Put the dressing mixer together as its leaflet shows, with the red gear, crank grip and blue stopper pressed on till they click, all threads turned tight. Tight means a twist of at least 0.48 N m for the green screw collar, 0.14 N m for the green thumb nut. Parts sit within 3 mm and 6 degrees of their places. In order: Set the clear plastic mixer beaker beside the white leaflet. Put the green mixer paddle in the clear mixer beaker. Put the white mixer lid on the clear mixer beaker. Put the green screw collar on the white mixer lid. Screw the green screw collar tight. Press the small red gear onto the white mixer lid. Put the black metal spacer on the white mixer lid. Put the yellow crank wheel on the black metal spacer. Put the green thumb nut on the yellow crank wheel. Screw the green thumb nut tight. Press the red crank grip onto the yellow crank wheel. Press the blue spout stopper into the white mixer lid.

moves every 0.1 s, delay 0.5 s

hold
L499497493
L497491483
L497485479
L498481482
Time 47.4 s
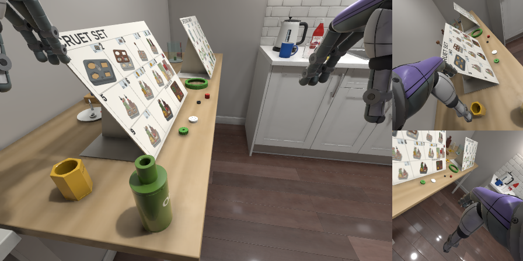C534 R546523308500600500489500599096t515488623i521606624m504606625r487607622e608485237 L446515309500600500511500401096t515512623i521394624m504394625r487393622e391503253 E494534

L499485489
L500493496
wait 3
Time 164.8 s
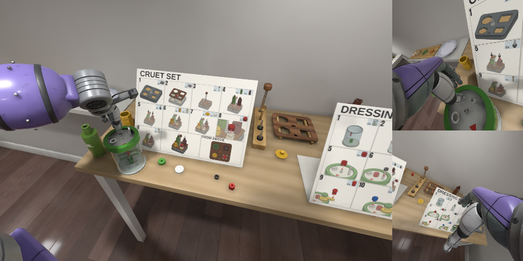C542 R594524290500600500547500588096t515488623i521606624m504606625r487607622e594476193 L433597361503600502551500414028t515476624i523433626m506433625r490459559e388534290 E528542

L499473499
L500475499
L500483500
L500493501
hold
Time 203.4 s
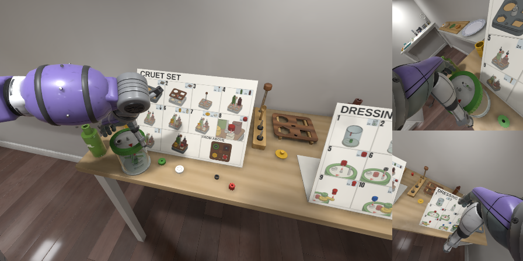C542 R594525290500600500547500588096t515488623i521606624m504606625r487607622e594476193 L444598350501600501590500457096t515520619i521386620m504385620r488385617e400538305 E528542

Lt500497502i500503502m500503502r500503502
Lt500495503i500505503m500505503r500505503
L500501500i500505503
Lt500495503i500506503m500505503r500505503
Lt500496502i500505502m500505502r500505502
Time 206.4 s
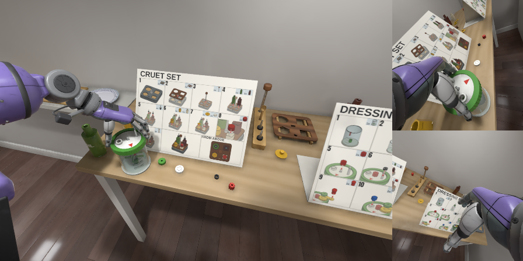C541 R594525290500600500547500588096t515488623i521606624m504606625r487607622e594476194 L443599350499600500406500467096t516511623i521394624m503395625r488399622e385530285 E528542

L499502501t497453502i499526505
Lt500454502m501515501
Lt501454502
L500500500500500500500
Lt502454502r500504501
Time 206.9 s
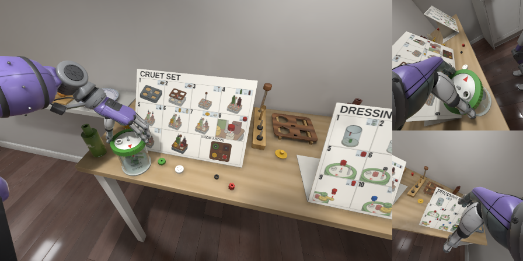C542 R594525290500600500547500588096t515488623i521606624m504606625r487607622e594476193 L444599350499600500400499497096t522510624i521393624m503395626r487401622e388533290 E528542

hold
L500501500
Lt502455502i498527505m500515501r500506501
Lt501477504i499513504m500507501r500503500
Lt499500500i501500500m501500500r500499500
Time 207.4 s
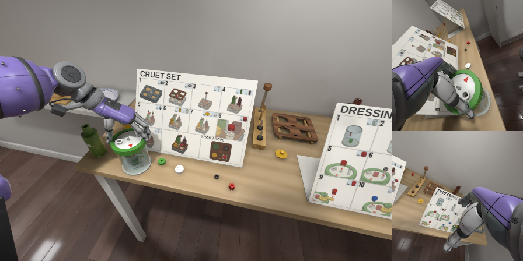C542 R594525290500600500547500588096t515488623i521606624m504606625r487607622e594476193 L444599350499600500400499492096t521509624i521393624m503394626r487400622e388532289 E528542

Lt499501500i501499500m501499500
Lt499501500i501497499m501498499r501497500
Lt500501500i500496498m500497499r500497500
Li500496498m500497498r500497500
Lt498509495i500492495m501492495r500488495
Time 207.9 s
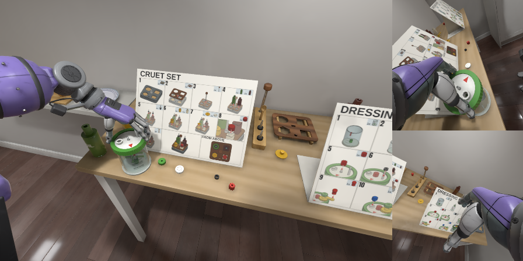C542 R594525290500600500547500588096t515488623i521606624m504606625r487607622e594476193 L444599351499600500400499492096t522510624i520393623m502395626r487401622e388532289 E528542

Lt496511494i500489493m501491494
Lt495510494i501488492m501493496r501490495
Lt496505497i501494496r500494496
L500496500i500498498
L500489500t499500500i500499499
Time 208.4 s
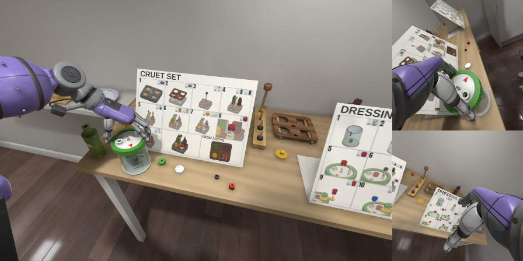C542 R594525290500600500547500588096t515488623i521606624m504606625r487607622e594476193 L444599350499600500400499492096t522513623i521390622m502391624r487397622e388532289 E528542

L500481500i500498498
L500476500t499500500i500496497r500499500
L499476500i500496497
L499479500i500496497
L500487500
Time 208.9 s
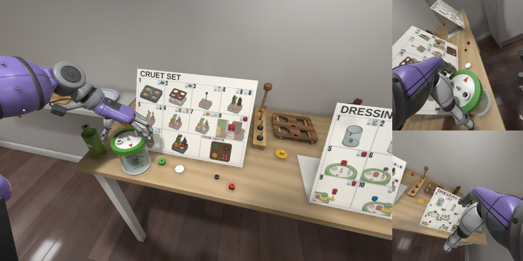C542 R594525290500600500547500588096t515488623i521606624m504606625r487607622e594476193 L444598350499600500400499492096t516524617i521383619m504383619r487383615e388532289 E528542

Li501496497
Li501496497
hold
L500500500i500496497
Li500496497
